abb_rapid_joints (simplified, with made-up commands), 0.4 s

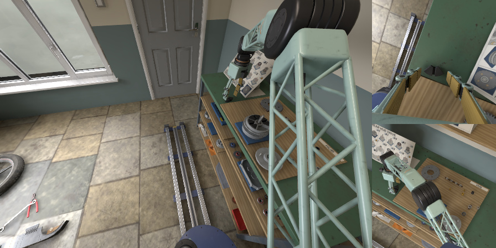R joints -44 57 59 0 64 -37, 761 698 57, 0 -1 -100, 99 -16 0, 90. Torso joints 42. Camera 25 272 647, 38 52 -77, 81 -59 0
MoveAbsJ [-43.8,57.2,59.2,-0.3,63.7,-37.1], v10, fine, tool0;
g_MoveTo 90.2;
Set_torso [42.0];

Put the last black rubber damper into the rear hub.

MoveAbsJ [-43.8,58.0,59.8,-0.3,62.3,-37.1], v50, fine, tool0;
